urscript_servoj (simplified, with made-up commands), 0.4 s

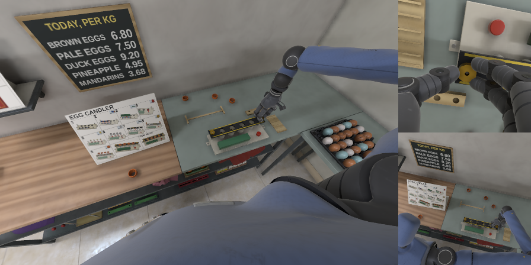R joints 87 75 -104 112 -75 -7 26, 589 -540 97, 0 0 -100, -19 98 0, 15, tips 0 -19 176, 15 18 177, -15 19 177. Torso joints 807. Base. Head -14 56. Camera 123 -27 790, 54 -13 -83, -25 -97 -1
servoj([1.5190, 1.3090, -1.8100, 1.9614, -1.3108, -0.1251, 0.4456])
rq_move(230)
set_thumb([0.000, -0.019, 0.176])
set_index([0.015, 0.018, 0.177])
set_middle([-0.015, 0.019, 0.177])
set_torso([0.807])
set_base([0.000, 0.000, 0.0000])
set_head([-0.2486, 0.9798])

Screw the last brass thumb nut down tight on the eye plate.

servoj([1.4658, 1.3141, -1.7453, 1.9641, -1.3267, -0.1303, 1.2205])
rq_move(255)
set_thumb([0.000, -0.011, 0.173])
set_index([0.015, 0.012, 0.175])
set_middle([-0.015, 0.011, 0.174])
